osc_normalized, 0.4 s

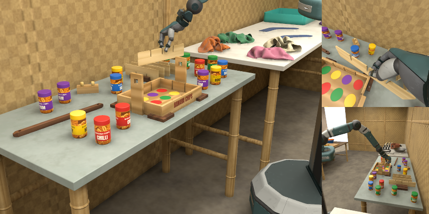R 757 75 194, 14 45 -88, 83 -54 -14, 0, tips 16 39 124, 20 52 122, 4 52 123. Base. Camera 614 1738 572, 9 -92 -37, -100 -10 -1

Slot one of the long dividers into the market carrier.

[0.137, 0.500, -0.183, -0.006, 0.006, 0.171, 1.00, 0.000, 0.000, 0.000, 0.000, 0.000, 0.000, 0.000, 0.000, 0.000, 0.000, 0.000, 0.000]
